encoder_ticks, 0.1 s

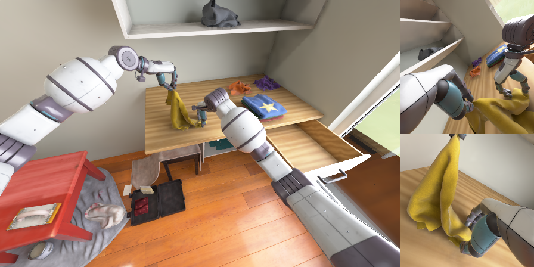R joints 72 17 -39 92 25 -79 30, 847 -9 821, 2 8 -100, 98 20 4, 43, tips 21 26 153, 30 90 154, 6 90 154. L joints 97 44 -56 90 81 -48 -21, 898 143 1018, 34 -18 -92, -53 77 -35, 0, tips 23 -41 152, 31 -59 154, 7 -57 152. Torso joints 399. Base. Head 0 46. Camera 228 0 1351, 69 0 -72, 0 -100 0
2873,2244,1605,3100,2330,1154,2391,43,21,26,153,30,90,154,6,90,154,3149,2551,1405,3072,2969,1496,1813,0,23,-41,152,31,-59,154,7,-57,152,399,0,0,2048,2048,2572

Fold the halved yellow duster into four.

2869,2245,1605,3100,2326,1160,2392,40,21,29,153,30,88,154,6,87,154,3150,2550,1405,3070,2970,1496,1812,0,25,-67,142,28,-42,145,7,-52,150,399,0,0,2048,2049,2572
